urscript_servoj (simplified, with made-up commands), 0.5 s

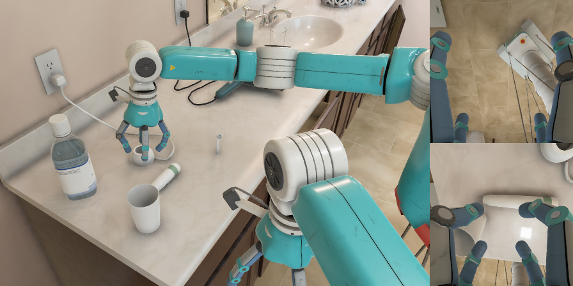R joints 66 52 -38 51 -109 94 5, 607 -440 146, 13 8 -99, -99 -3 -13, 55, tips 0 -34 123, 34 0 123, 0 34 123, -34 0 123. L joints 94 19 -65 83 -87 98 -7, 418 -31 216, 0 0 -100, 0 -100 0, 126, tips 0 73 123, 73 0 123, 0 -73 123, -73 0 123. Torso joints 508. Camera 563 228 691, -14 -76 -63, -98 19 -1
right: servoj([1.1472, 0.9009, -0.6673, 0.8853, -1.8956, 1.6339, 0.0790])
right: rq_move(144)
right: set_thumb([0.000, -0.034, 0.123])
right: set_index([0.034, 0.000, 0.123])
right: set_middle([0.000, 0.034, 0.123])
right: set_ring([-0.034, 0.000, 0.123])
left: servoj([1.6480, 0.3279, -1.1375, 1.4440, -1.5147, 1.7132, -0.1217])
left: rq_move(0)
left: set_thumb([0.000, 0.073, 0.123])
left: set_index([0.073, 0.000, 0.123])
left: set_middle([0.000, -0.073, 0.123])
left: set_ring([-0.073, 0.000, 0.123])
set_torso([0.508])

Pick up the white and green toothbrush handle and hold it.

right: servoj([1.1311, 0.8570, -0.6998, 0.8412, -1.9097, 1.6199, 0.0836])
left: servoj([1.6484, 0.3272, -1.1377, 1.4429, -1.5147, 1.7133, -0.1220])
